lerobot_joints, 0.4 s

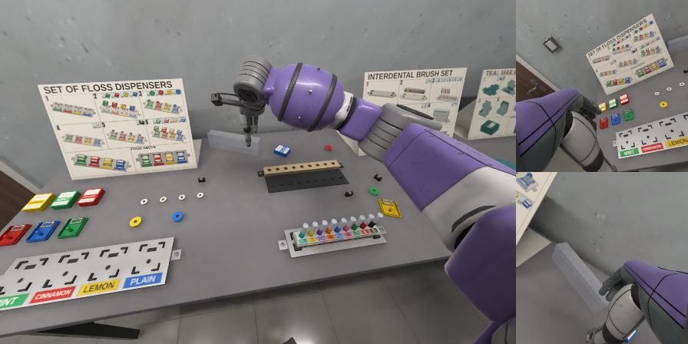R joints 107 42 -67 95 46 -89 66, 633 -212 131, -1 1 -100, 93 -35 -1, 56, tips 15 13 125, 21 84 126, 4 82 125, -13 83 121. L joints 122 93 -46 125 96 -95 33, 379 358 322, 0 0 -100, -100 0 0, 96, tips 15 12 123, 21 -106 124, 4 -106 125, -13 -107 122. Torso joints 339. Base. Head -25 45. Camera 185 -35 442, 64 -31 -70, -43 -90 0
{"right_j1.pos": 106.9, "right_j2.pos": 42.3, "right_j3.pos": -66.6, "right_j4.pos": 94.5, "right_j5.pos": 45.6, "right_j6.pos": -89.0, "right_j7.pos": 65.7, "right_grip.pos": 58, "right_thumb_x.pos": 15.0, "right_thumb_y.pos": 12.9, "right_thumb_z.pos": 124.6, "right_index_x.pos": 20.8, "right_index_y.pos": 84.4, "right_index_z.pos": 125.6, "right_middle_x.pos": 4.2, "right_middle_y.pos": 82.4, "right_middle_z.pos": 125.3, "right_ring_x.pos": -12.6, "right_ring_y.pos": 83.0, "right_ring_z.pos": 121.5, "left_j1.pos": 122.2, "left_j2.pos": 93.1, "left_j3.pos": -45.8, "left_j4.pos": 125.2, "left_j5.pos": 95.5, "left_j6.pos": -94.6, "left_j7.pos": 33.0, "left_grip.pos": 100, "left_thumb_x.pos": 15.1, "left_thumb_y.pos": 12.0, "left_thumb_z.pos": 123.1, "left_index_x.pos": 21.1, "left_index_y.pos": -105.7, "left_index_z.pos": 124.2, "left_middle_x.pos": 4.0, "left_middle_y.pos": -106.2, "left_middle_z.pos": 125.3, "left_ring_x.pos": -12.5, "left_ring_y.pos": -106.9, "left_ring_z.pos": 121.5, "t1.pos": 338.7, "forward.pos": 0.0, "left.pos": 0.0, "turn_left.pos": 0.0, "pan.pos": -25.5, "tilt.pos": 44.6}

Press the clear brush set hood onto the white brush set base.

{"right_j1.pos": 111.7, "right_j2.pos": 22.8, "right_j3.pos": -67.6, "right_j4.pos": 60.1, "right_j5.pos": 37.9, "right_j6.pos": -86.3, "right_j7.pos": 67.5, "right_grip.pos": 59, "right_thumb_x.pos": 15.0, "right_thumb_y.pos": 10.9, "right_thumb_z.pos": 124.6, "right_index_x.pos": 20.8, "right_index_y.pos": 82.4, "right_index_z.pos": 125.6, "right_middle_x.pos": 4.2, "right_middle_y.pos": 83.0, "right_middle_z.pos": 125.3, "right_ring_x.pos": -12.6, "right_ring_y.pos": 82.8, "right_ring_z.pos": 121.5, "left_j1.pos": 122.2, "left_j2.pos": 93.2, "left_j3.pos": -45.9, "left_j4.pos": 125.2, "left_j5.pos": 95.6, "left_j6.pos": -94.5, "left_j7.pos": 33.0, "left_grip.pos": 100, "left_thumb_x.pos": 15.1, "left_thumb_y.pos": 12.0, "left_thumb_z.pos": 123.1, "left_index_x.pos": 21.1, "left_index_y.pos": -105.7, "left_index_z.pos": 124.2, "left_middle_x.pos": 4.0, "left_middle_y.pos": -106.2, "left_middle_z.pos": 125.3, "left_ring_x.pos": -12.5, "left_ring_y.pos": -106.9, "left_ring_z.pos": 121.5, "t1.pos": 338.7, "forward.pos": -0.2, "left.pos": 0.0, "turn_left.pos": 0.0, "pan.pos": -25.4, "tilt.pos": 44.5}
